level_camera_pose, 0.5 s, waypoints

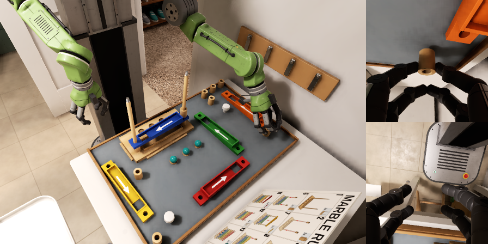R -294 629 555, -7 100 6, 67 0 74, 44, tips 18 -30 147, 18 30 147, -18 30 147, -18 -30 147. L 358 621 513, 48 77 -42, 66 0 75, 19, tips 18 17 146, 18 -18 147, -18 -6 143, -18 7 143. Base. Camera 1446, 4 76 65, 100 -6 0
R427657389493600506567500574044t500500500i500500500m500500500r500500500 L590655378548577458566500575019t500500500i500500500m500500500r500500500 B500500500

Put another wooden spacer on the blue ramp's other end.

R426657389493600506567500574044 L555622369536577447583500556004t500488495i500519493m500505498r500495498
